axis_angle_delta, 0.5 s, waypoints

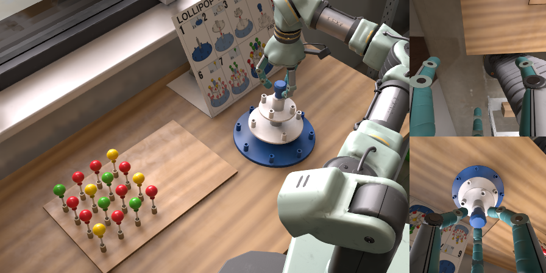R 228 -675 947, 0 0 -100, 42 91 0, 42, tips 0 -29 147, 25 14 146, -25 14 147. L 415 180 1103, 0 0 -100, 0 -100 0, 142, tips 0 82 147, 71 -41 147, -71 -41 147. Base. Camera 87 348 1887, 21 -64 -74, -95 -31 0

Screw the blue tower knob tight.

right position: 0.0 0.0 0.0; rotation: 0.00 0.00 1.00 66.3; gripper: 4.2; thumb: 0.0 0.1 0.0; index: 0.0 -0.1 0.0; middle: 0.0 0.0 0.0
left position: 0.0 0.0 0.0; rotation: -0.98 0.08 0.15 0.1
base: 0.0 0.0 0.0
